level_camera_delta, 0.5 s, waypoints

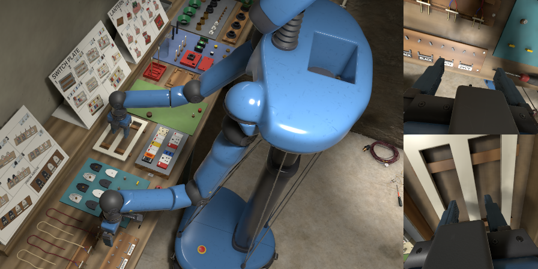R -205 1463 1109, 0 100 1, -94 0 35, 50. L -158 1382 599, 0 100 0, 28 0 96, 94. Base. Camera 1508, 9 79 61, 99 -11 0

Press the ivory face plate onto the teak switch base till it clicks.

R500515500500500500500 L500500500 B500500500
